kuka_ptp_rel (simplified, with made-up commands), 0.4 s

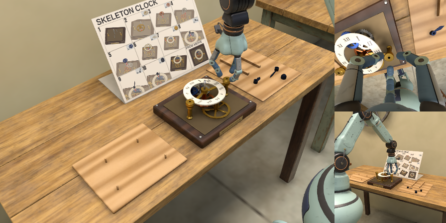R joints 29 24 106 7 41 121, 401 -235 122, 1 0 -100, -91 -42 -1, 34, tips 0 -25 147, 22 12 147, -22 13 147. Torso joints 249. Base. Camera 60 620 758, 42 -62 -66, -84 -54 -3

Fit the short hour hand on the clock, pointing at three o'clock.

PTP_REL {A1 6.39, A2 2.29, A3 -3.20, A4 0.80, A5 1.55, A6 -30.38}
GRIP(34.7)
